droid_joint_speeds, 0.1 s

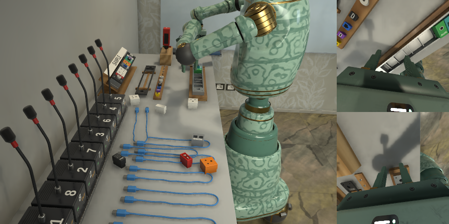R joints 57 76 -66 117 105 -97 -29, 383 -378 911, 0 0 -100, -99 -15 0, 34. L joints 67 8 -81 104 105 -124 -93, 364 -31 907, 2 -2 -100, -72 -69 0, 63. Torso joints 346. Base. Camera 130 1512 1474, 19 -86 -47, -97 -22 1

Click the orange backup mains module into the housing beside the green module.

[-0.01, 0.00, -0.01, -0.01, -0.02, 0.02, -0.01, 0.69, 0.03, 0.94, -0.01, 0.83, 0.02, 0.17, 1.13, 0.43, 0.005, 0.000, 0.000, 0.00]
